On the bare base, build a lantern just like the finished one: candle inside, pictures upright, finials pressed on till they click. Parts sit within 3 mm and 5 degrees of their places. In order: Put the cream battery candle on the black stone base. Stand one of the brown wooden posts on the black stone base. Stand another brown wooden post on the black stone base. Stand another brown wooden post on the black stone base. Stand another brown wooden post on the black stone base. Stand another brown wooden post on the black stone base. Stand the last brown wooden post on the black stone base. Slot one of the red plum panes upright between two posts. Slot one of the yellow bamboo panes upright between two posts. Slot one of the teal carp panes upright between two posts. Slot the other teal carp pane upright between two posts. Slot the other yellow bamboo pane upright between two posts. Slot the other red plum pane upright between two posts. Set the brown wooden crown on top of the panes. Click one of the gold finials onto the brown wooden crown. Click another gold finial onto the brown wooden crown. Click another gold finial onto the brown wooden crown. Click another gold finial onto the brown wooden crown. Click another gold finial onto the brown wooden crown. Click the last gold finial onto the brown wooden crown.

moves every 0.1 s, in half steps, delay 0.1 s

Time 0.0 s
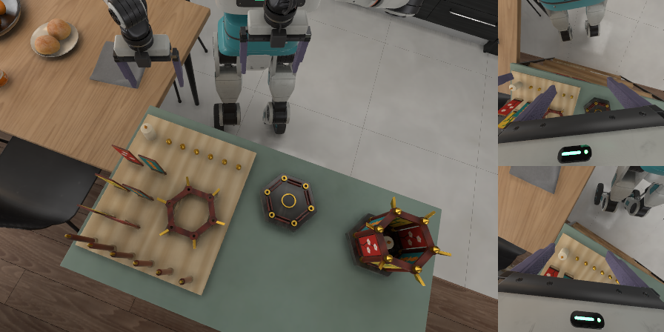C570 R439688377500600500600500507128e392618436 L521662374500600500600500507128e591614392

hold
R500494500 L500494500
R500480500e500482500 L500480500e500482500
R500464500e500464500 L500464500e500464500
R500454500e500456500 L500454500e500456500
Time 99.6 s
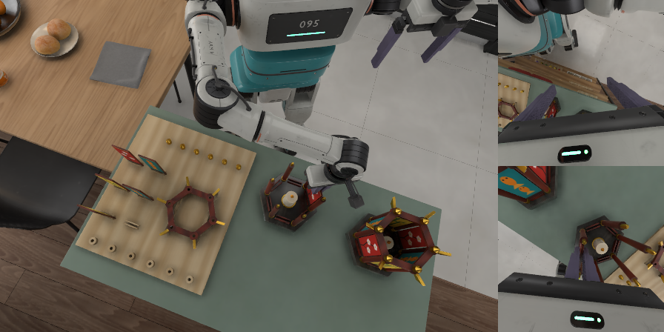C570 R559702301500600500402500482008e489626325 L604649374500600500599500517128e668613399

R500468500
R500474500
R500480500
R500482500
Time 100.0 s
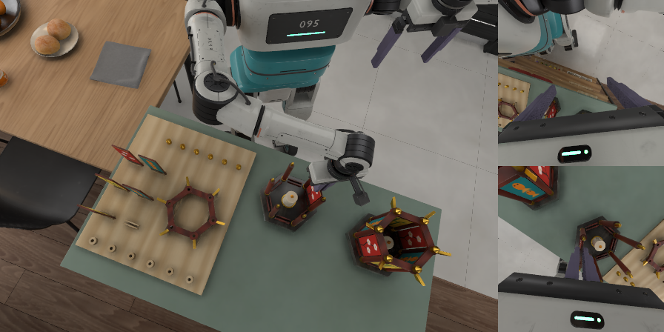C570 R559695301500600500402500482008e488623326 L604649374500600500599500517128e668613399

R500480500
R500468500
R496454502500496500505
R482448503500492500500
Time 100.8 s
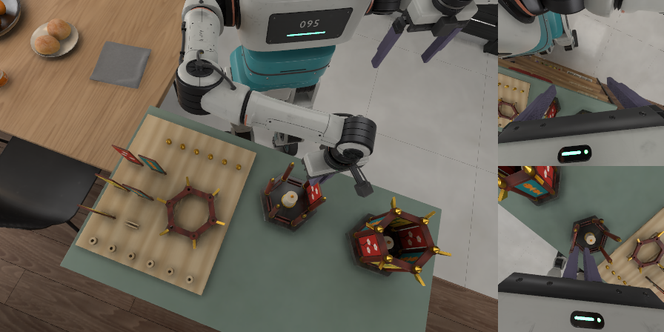C570 R550680302500600499404500474013e480616327 L604649374500600500599500517128e668613399

R394508505500480500503
R393510507502480501500
R394510505502480501506
R394510505502480501500e410510533
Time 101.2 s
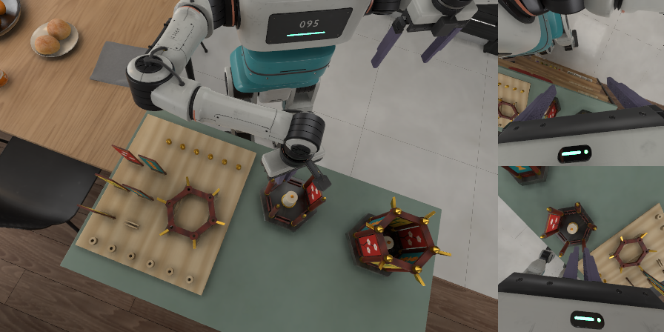C570 R527681302500600499409500459015e457618330 L604649374500600500599500517128e668613399

R394510505502480501500e416510538
R394508505502480501500e419514543
R393508504502480501504e424516547
R393510504502482501500
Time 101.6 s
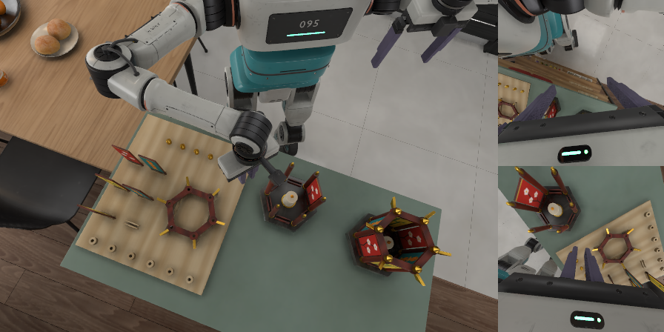C570 R504683304500600499416500445018e437621338 L604649374500600500599500517128e668613399

R394510505502482501500
R394510505502480501500
R394510505499480502504
R394510505499480502500
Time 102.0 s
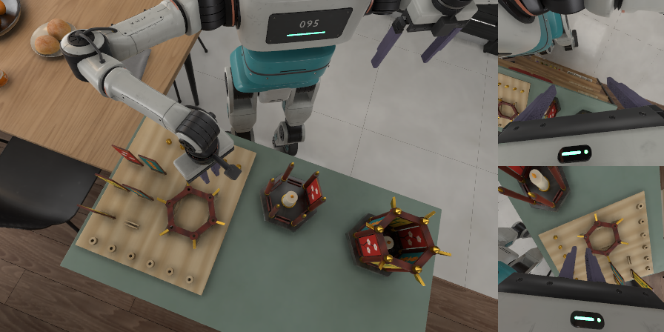C570 R480685304500600500425500433022e421626351 L604649374500600500599500517128e668613399

R394508505502480501500
R395508504502480501500
R395508504500480503505
R394510505499480502500
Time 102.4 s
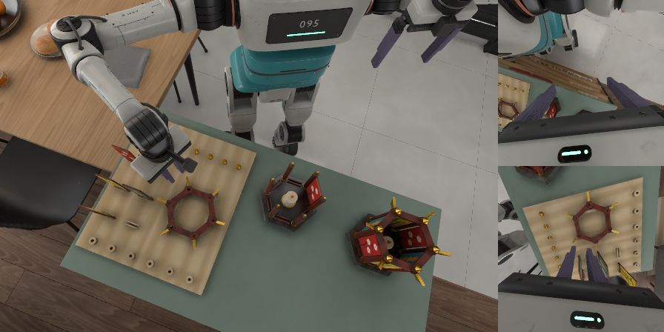C570 R456687306500600500437500423026e411631365 L604649374500600500599500517128e668613399

R394510505500480500500
R394510505502480501500
R393510504500480503504
R395510504499480502500
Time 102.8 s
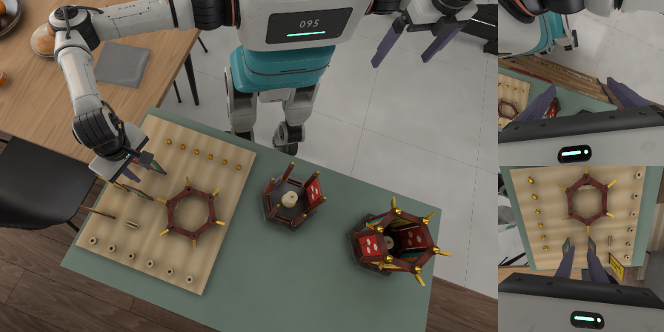C570 R433689307501600500449500414031e405635376 L604649374500600500599500517128e668613399

R400512505499480502500
R417518504500484503500
R439522502500488503500
R470524500500492500500
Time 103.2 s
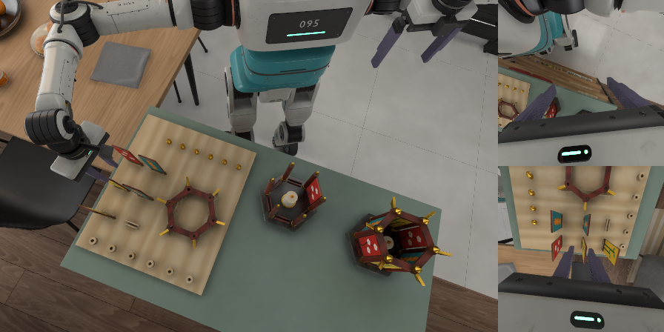C570 R413692308500600500461500408035e404637382 L604649374500600500599500517128e668613399

R490518499500496500500
R497510500
hold
hold
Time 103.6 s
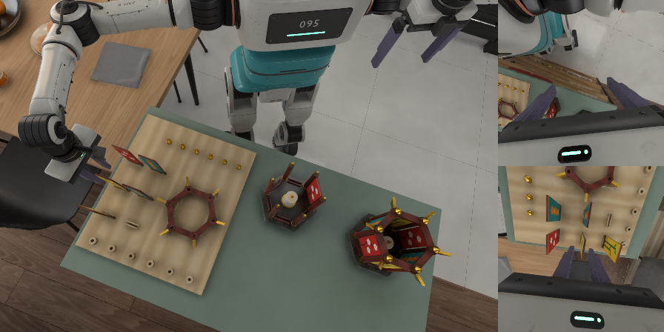C570 R407696308500600500466500406035e403637382 L604649374500600500599500517128e668613399

hold
hold
R501510498
R503522497500500500487
R503538497
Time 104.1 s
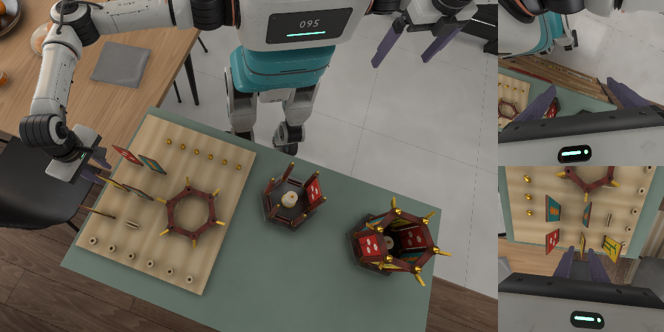C570 R407697308500600500466500406035e403637382 L604649374500600500599500517128e668613399

R501548498500498500482
R500542500
R500526500
R500512500
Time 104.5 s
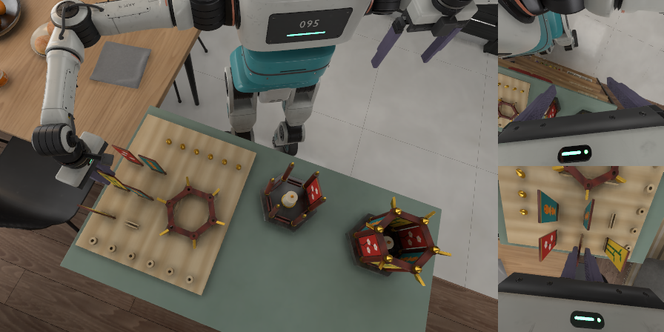C570 R407706307500600500466500406017e403638382 L604649374500600500599500517128e668613399

hold
R500500500
R500500500499502502483
hold
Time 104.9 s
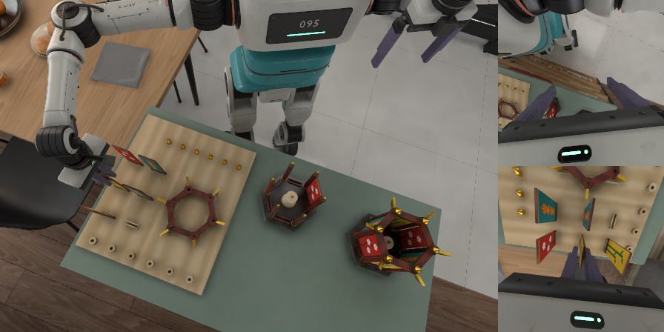C570 R407708307500600500466500406017e403638382 L604649374500600500599500517128e668613399

R500498500500500500500
hold
hold
hold
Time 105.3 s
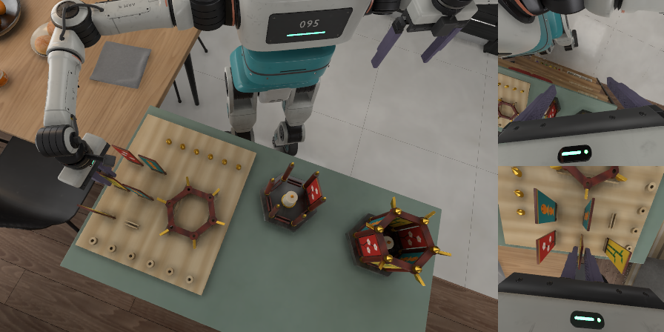C570 R407708307500600500466500406017e403638382 L604649374500600500599500517128e668613399

hold
hold
hold
hold
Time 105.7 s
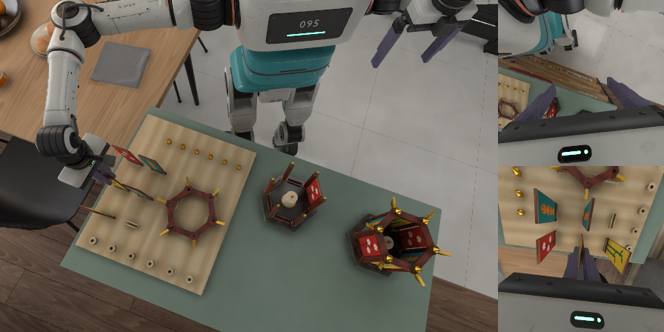C570 R407707307500600500466500406005e403638382 L604649374500600500599500517128e668613399

hold
hold
R500488500
R500472500
R500448500
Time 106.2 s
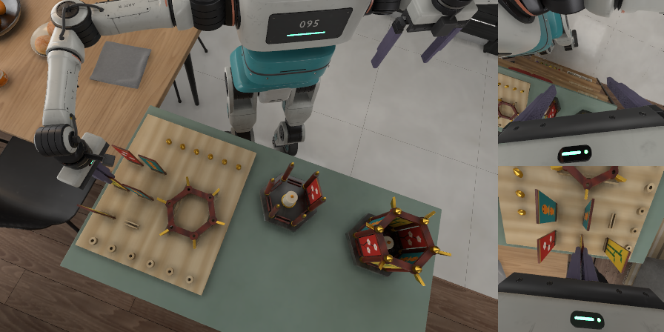C570 R407706307500600500466500406004e403638382 L604649374500600500599500517128e668613399

R500428500
R500410500
R500396500
R500392500
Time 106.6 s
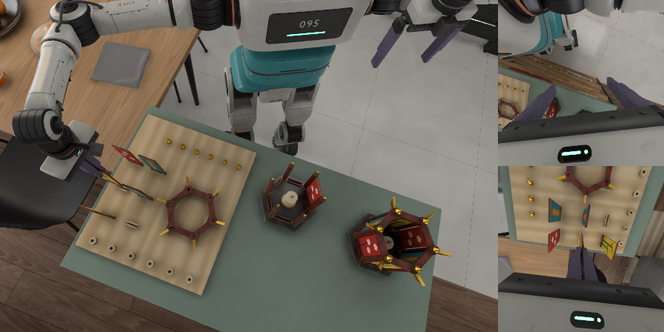C570 R407688307500600499466499406004e404637382 L604649374500600500599500517128e668613399

R501398498
R506422500
R510448501e508476485
R513460501e507470492
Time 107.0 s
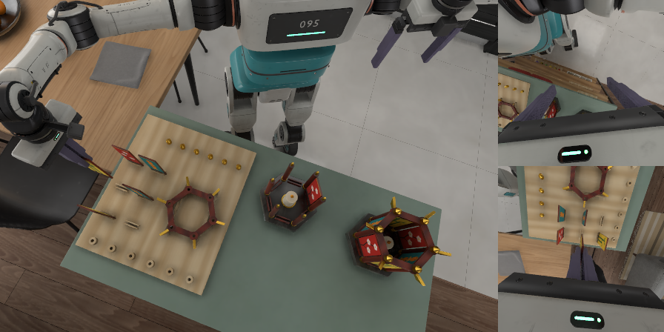C570 R408669307500600500466499406004e405633376 L604649374500600500599500517128e668613399

R528464501e505470497
R555472504e504474501
R584482505e505478494
R601488506e508482488
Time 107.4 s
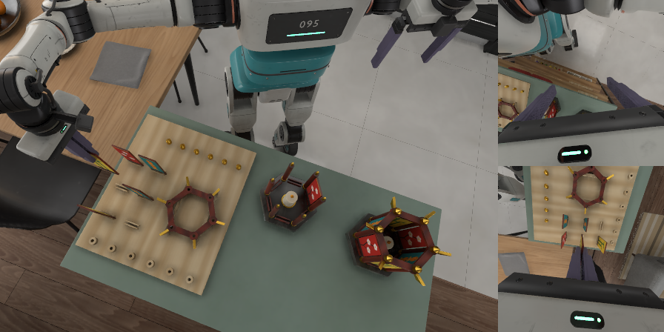C570 R417662308499600499466499406004e406627375 L604649374500600500599500517128e668613399

R608492504
R611492504
R609492506
R609492506
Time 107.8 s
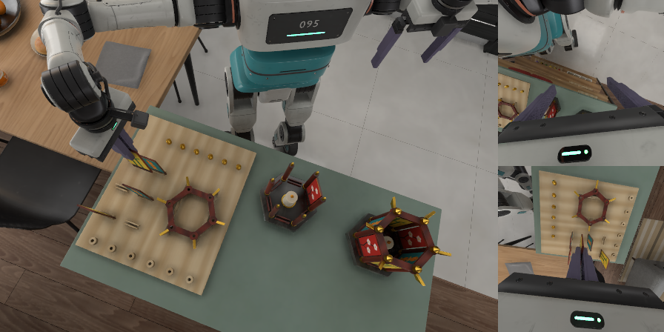C570 R438660309498600500466499406004e409622371 L604649374500600500599500517128e667613399

R612492506e528464466
R612492506e533460462
R611492504e538462459
R611492504e544464456
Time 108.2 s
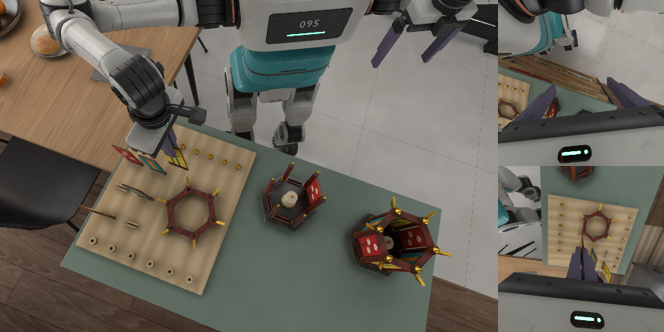C570 R465658311498600500466499406004e415615363 L604649374500600500599500517128e667613399

R612492506e550464456
R611492507e557462457
R609492506e564462458
R611492504e568466459
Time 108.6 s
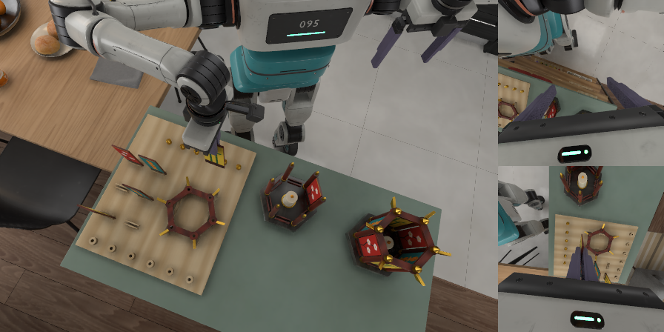C570 R489656312498600500466499406004e427606353 L604649374500600500599500517128e668613399

R611492504e574468461
R611492504e580470464
R609492506e583474466
R609492506e586478472
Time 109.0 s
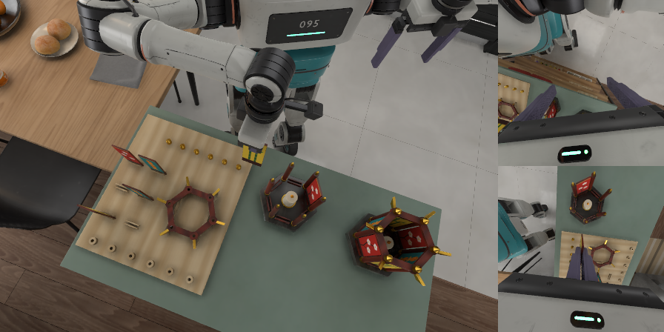C570 R514654313499600500466500406004e444598344 L604649374500600500599500517128e667613399

R608492504e589480477
R608492504e592484483
R601496506e588490487
R587504507e576498492
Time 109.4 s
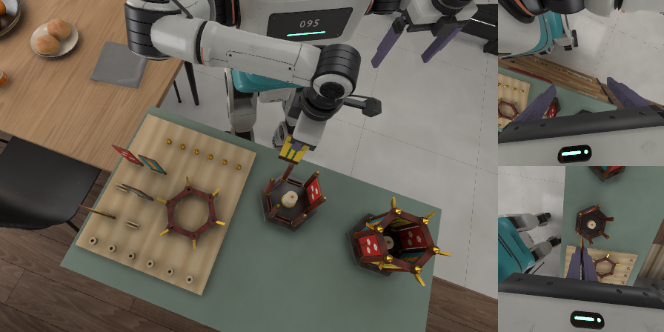C570 R538653315499600500466500406004e465594339 L604649374500600500599500517128e668613399

R564522503500500497500e553506491
R537548500
R515572498
R506592500e496544475
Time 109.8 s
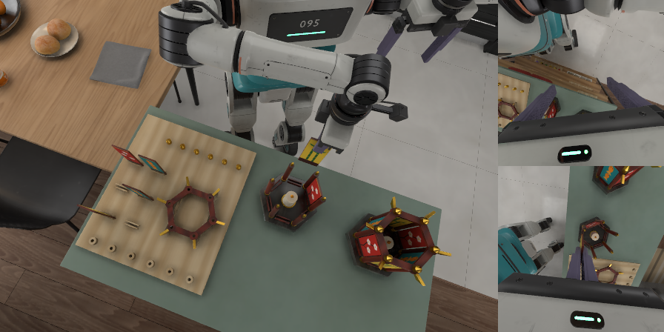C570 R550660315500600500466500406004e478595337 L604649374500600500599500517128e668613399

R500594500
R497582497
R497572495
R498570493
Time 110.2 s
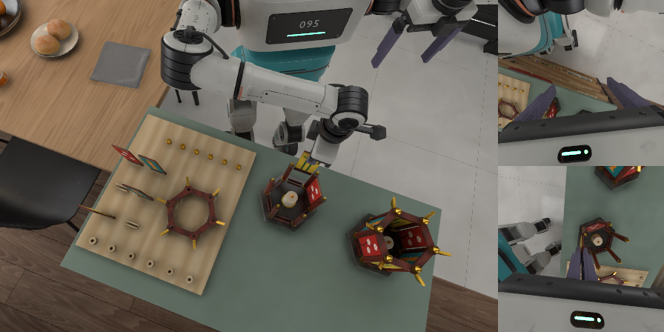C570 R550679315500600500466500406004e477604332 L604649374500600500599500517128e668613399

R497568492
R497566492
R495552493
R498534496
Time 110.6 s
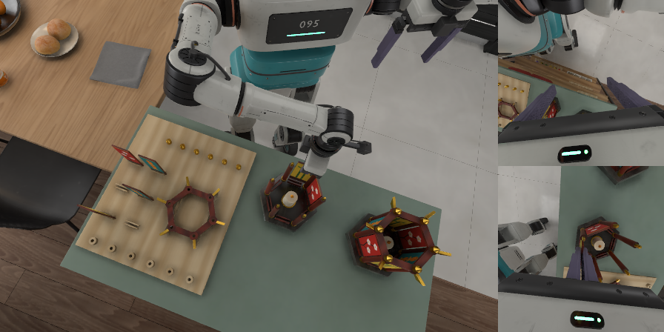C570 R549694313500600500466500406004e477611329 L604649374500600500599500517128e668613399

R500518497
hold
hold
hold
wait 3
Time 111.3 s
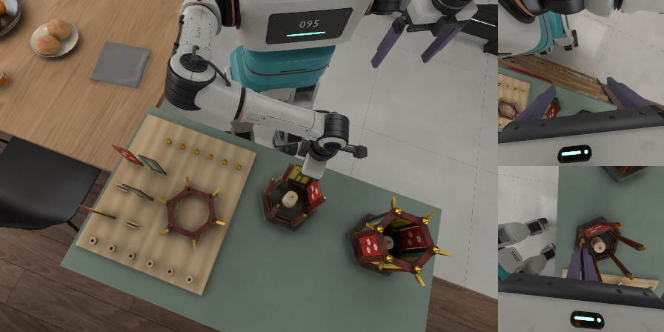C570 R549698313500600500466500406004e477613328 L604649374500600500599500517128e668613399

hold
R497502503
R496506505
R497508503
R500510500
R500512500
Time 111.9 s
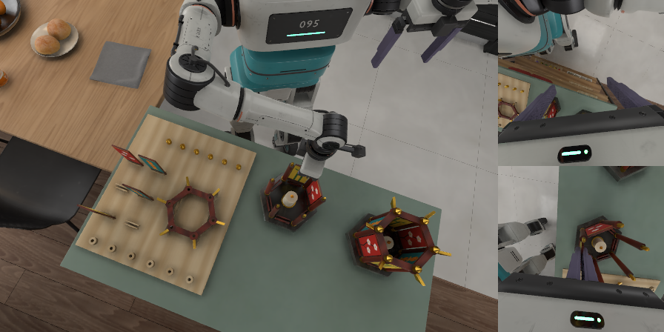C570 R549699314500600500466500406004e477614328 L604649374500600500599500517128e668613399

R500514500500498500500
R500516500
R500514500
R500508500
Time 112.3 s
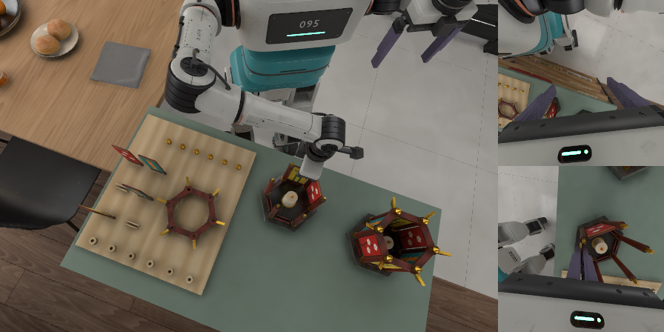C570 R549702314500600500467500406004e477615327 L604649374500600500599500517128e668613399

hold
hold
R500502500500500500510
R500502500500500500505
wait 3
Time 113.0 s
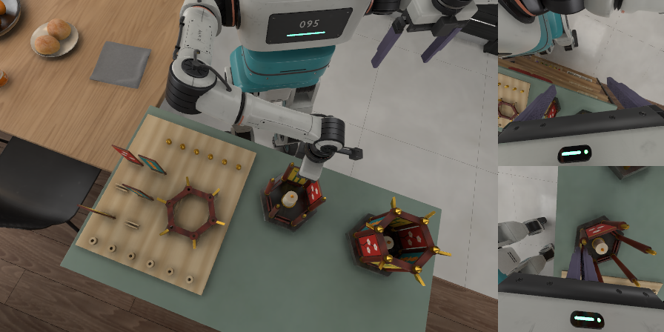C570 R549703313500600500467500406004e477616327 L604649374500600500599500517128e668613399

hold
hold
hold
hold
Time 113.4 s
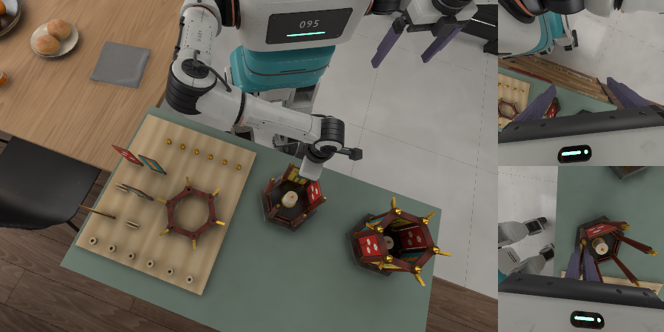C570 R549703313500600500467500406008e477616327 L604649374500600500599500517128e668613399

hold
R500498500
R500486500
R500474500e500482506
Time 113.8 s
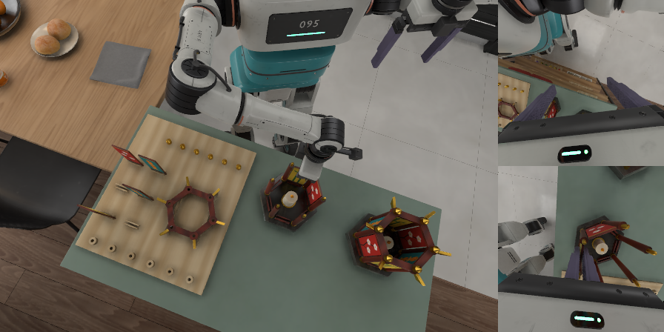C570 R549703314500600500467500406008e477616327 L604649374500600500599500517128e668613399

R500468500
R500468500
R500474500
R500478500
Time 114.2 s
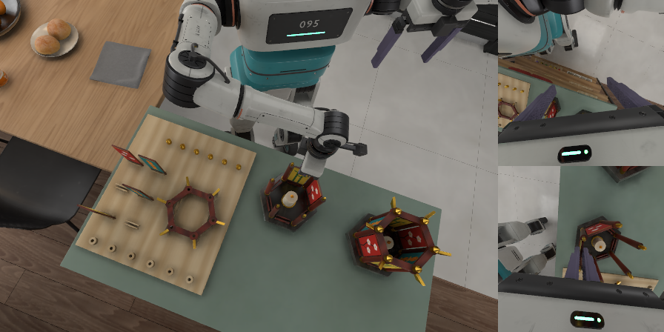C570 R549696314500600500466500406008e477612328 L604649374500600500599500517128e668613399

R500482500
R500482500
R500472500
R498460499500500500505
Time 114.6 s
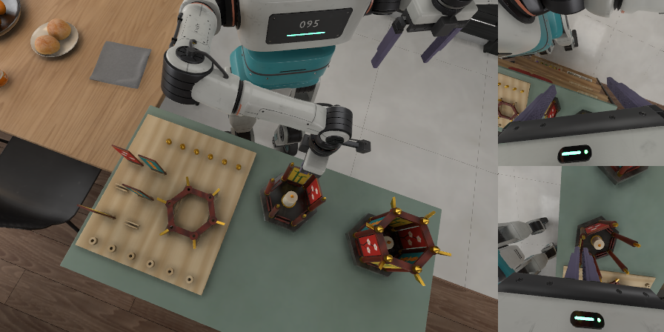C570 R549691314500600500466500406008e476610329 L604649374500600500599500517128e668613399

R487452499
R470450503
R442464505
R418482508502500501506
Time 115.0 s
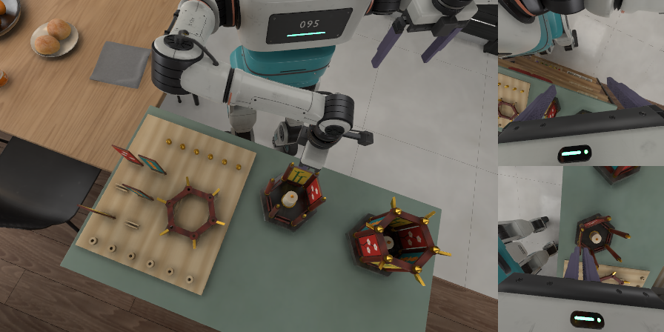C570 R544681314500600500466500406013e473606331 L604649374500600500599500517128e668613399

R403498508e411496523
R397510508500500500503e405502529
R396512510
R396512510502500501503
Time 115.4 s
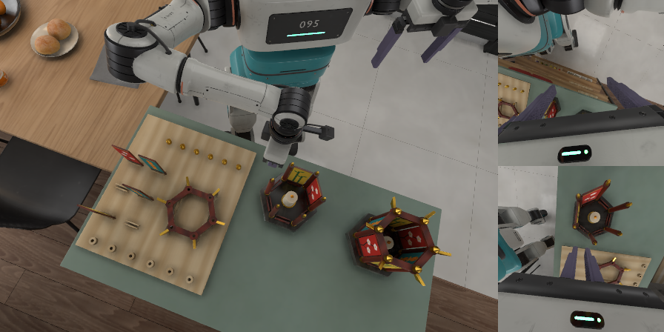C570 R525681315501600500466500406018e453605336 L604649374500600500599500517128e668613399

R394514508
R394514508
R396512510e419526556
R396512510500502503505
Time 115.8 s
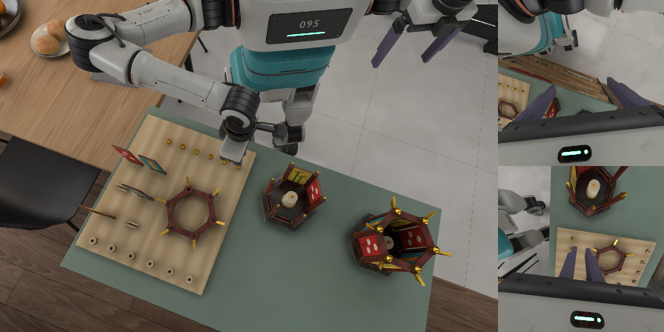C570 R499684317501600500466500406021e432611346 L604649374500600500599500517128e668613399

R396512510
R396514510502500501503
R394512508
R394512508500500503503
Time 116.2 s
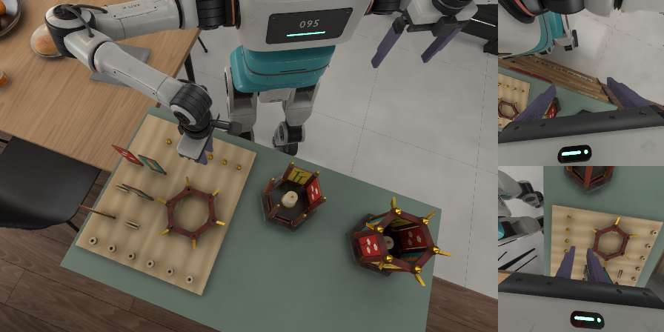C570 R476687319501600500466500406029e415620360 L604649374500600500599500517128e668613399

R394512508
R394512508
R396514507
R398516507500500503504
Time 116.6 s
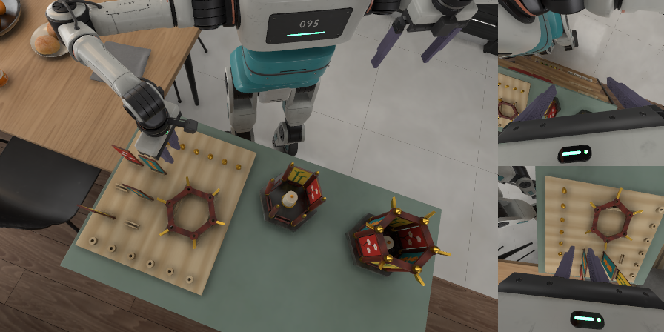C570 R455689321501600500466500406032e405632377 L604649374500600500599500517128e668613399

R415520505
R435524504
R463524502
R487518499
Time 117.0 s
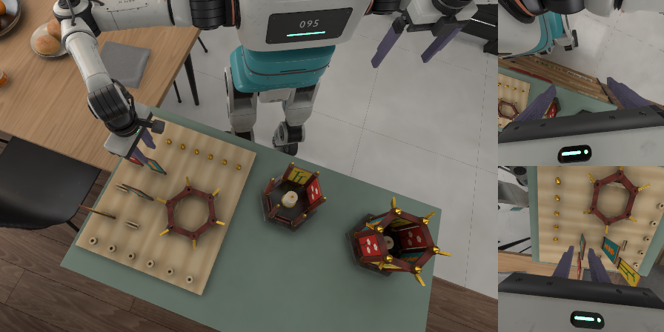C570 R436695323500600500466500406036e402640388 L604649374500600500599500517128e668613399

R498510499
hold
hold
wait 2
R498510499
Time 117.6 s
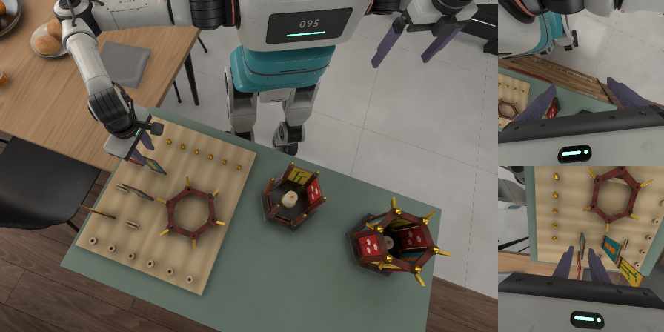C570 R435696323499600500466500406036e402640389 L604649374500600500599500517128e668613399

R498522499500500497486
R501538498
R501548498500500500481
R500542500
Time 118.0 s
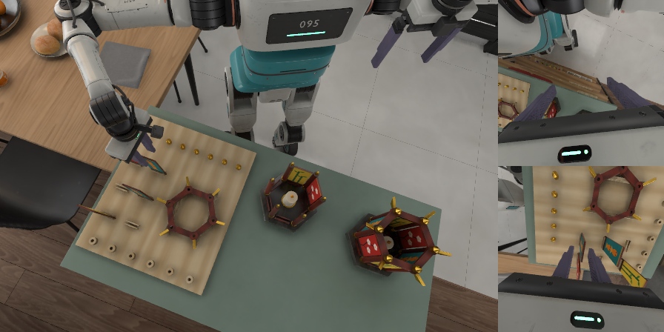C570 R435701322501600500466500406036e402641390 L604649374500600500599500517128e668613399

R500526500
R500512500
hold
hold
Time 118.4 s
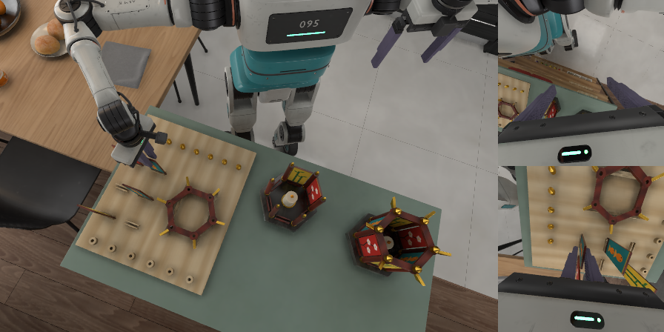C570 R435708322500600500466500406017e402641390 L604649374500600500599500517128e668613399

R500500500500500500483
hold
hold
hold
hold
